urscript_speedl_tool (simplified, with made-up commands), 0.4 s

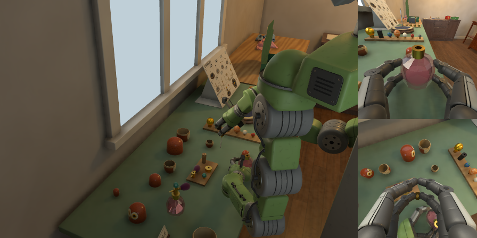R 197 738 1174, -40 82 40, 71 0 71, 0, tips 18 -5 146, 18 8 146, -18 10 147, -18 -11 147. L 323 910 1136, 40 29 87, 91 0 -42, 61, tips 19 39 146, 18 -38 147, -18 -38 146, -18 39 146. Base. Camera 1766, 1 51 86, 100 -2 0

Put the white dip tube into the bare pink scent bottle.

right: speedl(in_tool([-0.150, 0.110, -0.137, -0.11, -0.01, 0.17]), a=5)
right: rq_move(255)
right: set_thumb([0.000, 0.000, 0.000])
right: set_index([0.000, 0.000, 0.000])
right: set_middle([0.000, 0.000, 0.000])
right: set_ring([0.000, 0.000, 0.000])
left: speedl(in_tool([0.000, 0.001, 0.000, 0.00, 0.00, 0.00]), a=5)
left: rq_move(164)
left: set_thumb([0.000, 0.000, 0.000])
left: set_index([0.000, 0.000, 0.000])
left: set_middle([0.000, 0.000, 0.000])
left: set_ring([0.000, 0.000, -0.002])
set_base([0.000, 0.000, 0.000])
